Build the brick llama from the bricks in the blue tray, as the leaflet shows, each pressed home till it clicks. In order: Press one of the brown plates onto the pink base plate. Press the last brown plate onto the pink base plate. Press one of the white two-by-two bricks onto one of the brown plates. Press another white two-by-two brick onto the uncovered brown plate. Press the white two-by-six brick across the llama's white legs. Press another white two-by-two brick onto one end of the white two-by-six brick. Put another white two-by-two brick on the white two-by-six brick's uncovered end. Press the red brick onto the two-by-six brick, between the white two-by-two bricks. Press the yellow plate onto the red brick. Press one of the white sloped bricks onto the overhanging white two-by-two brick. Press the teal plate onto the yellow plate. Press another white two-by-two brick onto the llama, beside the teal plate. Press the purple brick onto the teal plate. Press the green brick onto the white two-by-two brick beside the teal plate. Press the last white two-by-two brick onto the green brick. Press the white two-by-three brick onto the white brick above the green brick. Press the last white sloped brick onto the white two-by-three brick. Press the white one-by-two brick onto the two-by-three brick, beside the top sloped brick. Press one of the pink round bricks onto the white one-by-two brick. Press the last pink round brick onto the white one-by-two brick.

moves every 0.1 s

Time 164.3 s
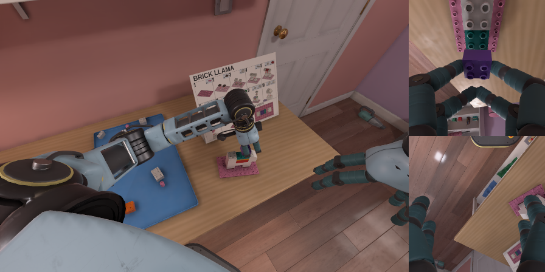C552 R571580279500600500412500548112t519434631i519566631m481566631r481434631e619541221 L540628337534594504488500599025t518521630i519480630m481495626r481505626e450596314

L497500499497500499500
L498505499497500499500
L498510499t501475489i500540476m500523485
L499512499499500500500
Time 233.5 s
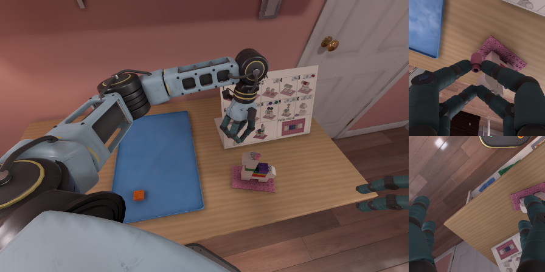C552 R588580268500600500412500548112t519434631i519566631m481566631r481434631e621544202 L527608333496597477591513540009t519511629i519487630m481495629r481505629e452565329

L553477452486557484500e552487495
L540490464489543487500
L525503477493528491500
L511508488496514495500i500537475m500531477r500469477
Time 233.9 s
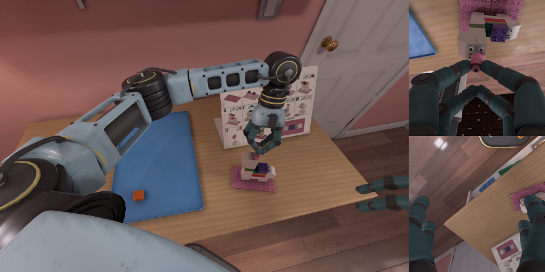C552 R588581269500600500412500548112t519434631i519566631m481566631r481434631e621544203 L539605321495594467600502492009t519511629i519487630m481495629r481505629e466563328

hold
hold
hold
L500499500500500499500
hold
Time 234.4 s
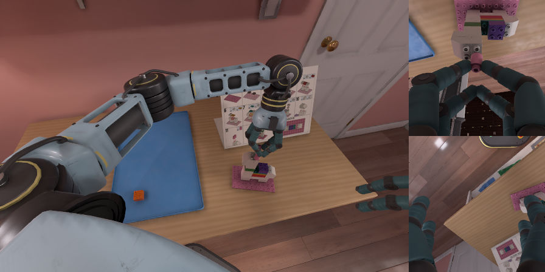C552 R588580268500600500412500548112t519434631i519566631m481566631r481434631e621544202 L540606321496594466599500490009t519511629i519487630m481495629r481505629e467564327

L499500500
hold
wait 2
L497500500
hold
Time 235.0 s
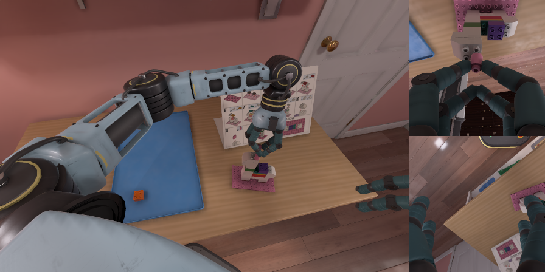C552 R588580268500600500412500548112t519434631i519566631m481566631r481434631e621544202 L540607321496594466599500490009t519511629i519487630m481495629r481505629e467564327

hold
hold
L498499499500500501500
L499500499500500503500
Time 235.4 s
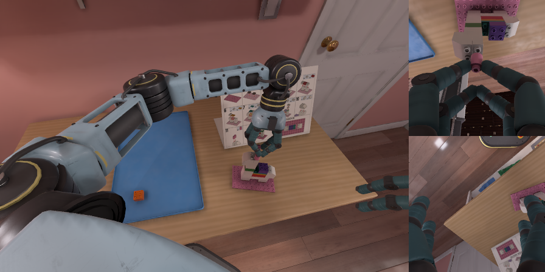C552 R588580268500600500412500548112t519434631i519566631m481566631r481434631e621544202 L540607321496594466599501490009t519511629i519487630m481495629r481505629e467564327

L499505499
L500510499
L499512499t500479489i500537474
L498510499
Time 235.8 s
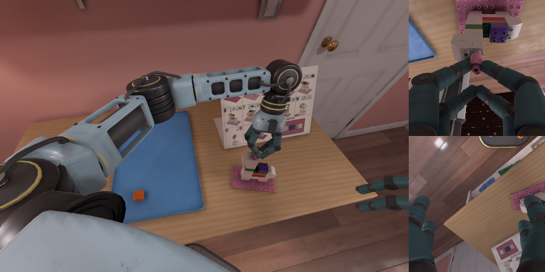C552 R588581268500600500412500548112t519434631i519566631m481566631r481434631e621544202 L540610321494594466599503489009t519511629i519487630m481495629r481505629e468565327

L498507498
L499504498
L498502498
hold
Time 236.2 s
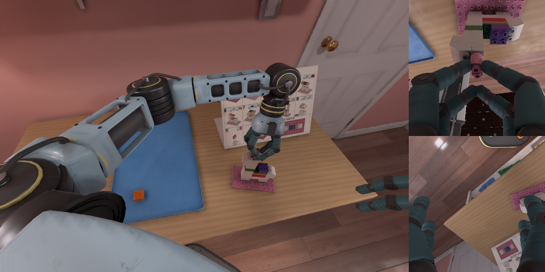C552 R588580268500600500412500548112t519434631i519566631m481566631r481434631e621544202 L540611320494594466599503490009t519511629i519487630m481495629r481505629e468565326

L498501498
L499501498
hold
L498502499
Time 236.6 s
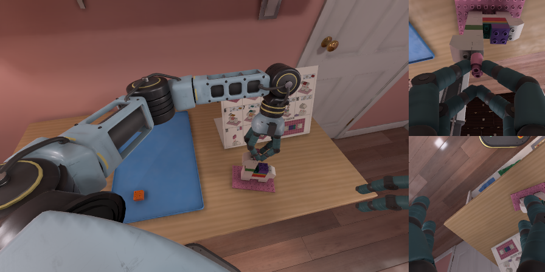C552 R588580269500600500412500548112t519434631i519566631m481566631r481434631e621544202 L540611320494594466599503490008t519511629i519487630m481495629r481505629e468565326

L498504499
L498506499
L498508498
L498510498
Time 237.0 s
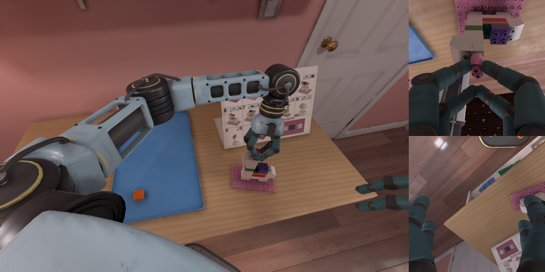C552 R588581269500600500412500548112t519434631i519566631m481566631r481434631e621545203 L540612320494594467599502490008t518511629i519487630m481495629r481505629e468566327

hold
Lt500478488i500536477
L499506499
hold
hold
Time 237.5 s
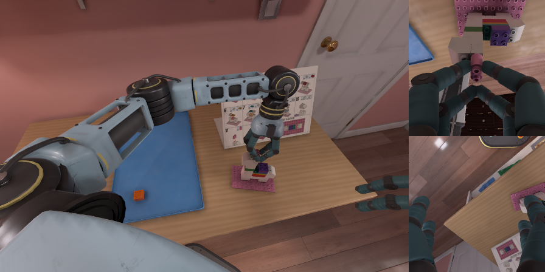C552 R588581269500600500412500548112t519434631i519566631m481566631r481434631e621544203 L540613320494594467599503490008t518512629i519487630m481495629r481505629e468566327

L498502499t500488495i500519491m500517490r500483490
L497500500500500500500t500499500i500499500m500501500r500501500
L497499500t500502500i500498500m500498500r500502500
L497497499t500504500i500496500m500496500r500504500
L495487498t500508500i500493500m500488500r500511500
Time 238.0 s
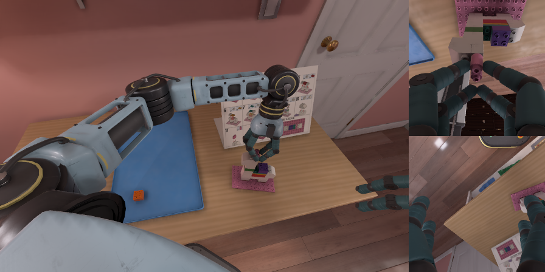C552 R588581269500600500412500548112t519434631i519566631m481566631r481434631e621544202 L540612320494594467599503490013t518514629i519485630m481493629r481508629e467566327

L489476498t500509501i500492501m500488501r500512501
L467475495t500506501i500496501m500489501
L442481492500500499500t500506501i500494501m500489501r500511501
L423491489499500499500t500516501i500484501m500480501r500520501
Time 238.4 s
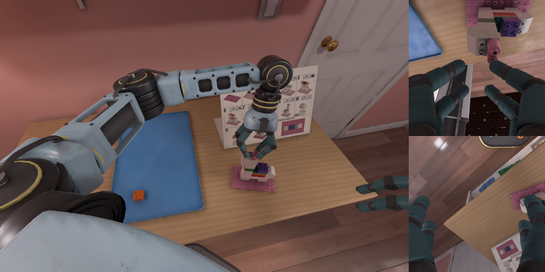C552 R588581268500600500412500548112t519434631i519566631m481566631r481434631e620544202 L533606319494594467599502490028t518523630i519478631m481482630r481518630e458564329

L414497488499500499500m500482501
L413500488
L418502488
L433501489498501500500m500497500r500503500
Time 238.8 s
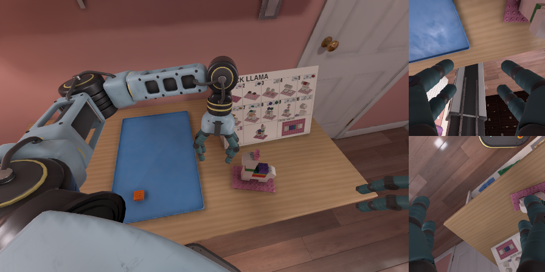C552 R588580268500600500412500548112t519434631i519566631m481566631r481434631e621544202 L503605315497595468600500490058t518538631i519463631m481464631r481536631e430564327

L451501492
L471500495
hold
hold
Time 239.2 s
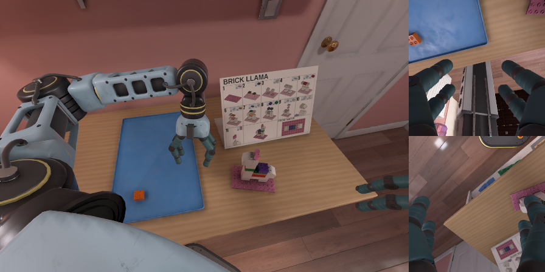C552 R588580269500600500412500548112t519434631i519566631m481566631r481434631e621544203 L491605313497594467599499489059t518538631i519463631m481462631r481538631e417563322

L499500499500500501500
hold
hold
hold
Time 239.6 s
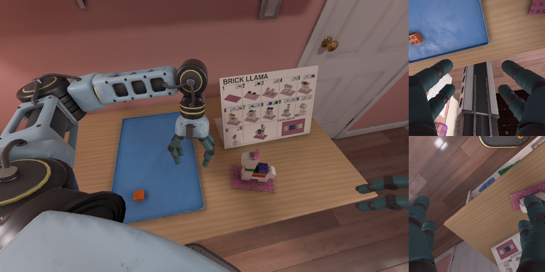C552 R588580269500600500412500548112t519434631i519566631m481566631r481434631e621544202 L490605313496594467599500489059t518538631i519463631m481462631r481538631e417563322

hold
hold
hold
hold
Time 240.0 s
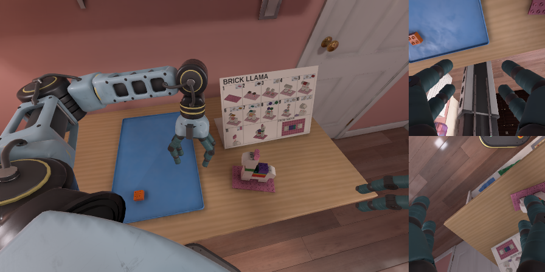C552 R588580269500600500412500548112t519434631i519566631m481566631r481434631e621544202 L490605313496594467599500489059t518538631i519463631m481462631r481538631e417563322

hold
hold
hold
hold
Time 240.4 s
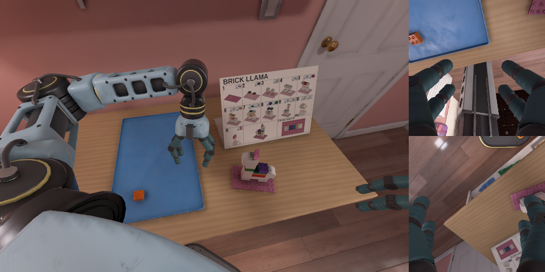C552 R588580269500600500412500548112t519434631i519566631m481566631r481434631e621544202 L490605313496594467599500489059t518538631i519463631m481462631r481538631e417563322

done
